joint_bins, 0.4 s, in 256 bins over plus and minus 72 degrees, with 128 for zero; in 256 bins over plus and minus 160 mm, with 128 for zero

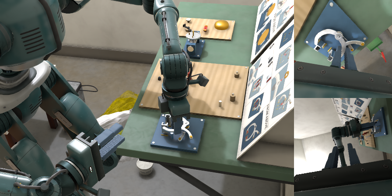R joints 78 72 -93 92 6 58 -18, 487 -232 993, 22 97 1, 0 1 -100, 25. L joints 88 6 -99 66 93 -80 -80, 527 -7 830, 0 -2 -100, 65 -76 1, 10. Torso joints 322. Base. Camera 892 -768 1641, -39 66 -64, 89 45 -8

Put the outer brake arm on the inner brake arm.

128 128 128 128 128 128 128 59 127 128 128 127 127 129 128 59 128 128 128 128
